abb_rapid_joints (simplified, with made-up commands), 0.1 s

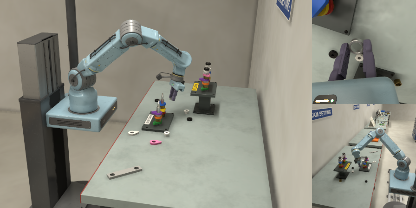R joints 26 46 54 102 -64 83 -10, 521 57 92, -22 -13 -97, -51 86 0, 25. Torso joints 511. Base. Camera 790 -1773 783, -17 91 -37, 98 20 2
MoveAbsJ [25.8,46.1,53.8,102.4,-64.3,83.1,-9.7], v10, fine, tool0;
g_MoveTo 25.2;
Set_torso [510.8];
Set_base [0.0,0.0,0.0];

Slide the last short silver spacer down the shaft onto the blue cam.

MoveAbsJ [30.5,41.2,56.1,103.3,-62.3,86.4,-15.4], v300, fine, tool0;
g_MoveTo 15.5;
